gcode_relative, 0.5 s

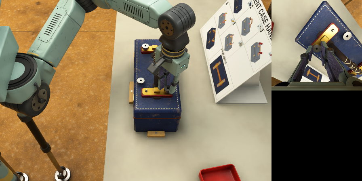R 659 14 971, 0 0 -100, -59 80 0, 23. Base. Camera 521 -525 1639, 4 62 -78, 100 -8 -1

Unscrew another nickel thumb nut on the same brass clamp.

G91 G1 X0.7 Y1.1 Z0.1 A0.2 B0.0 C59.0 S17.6
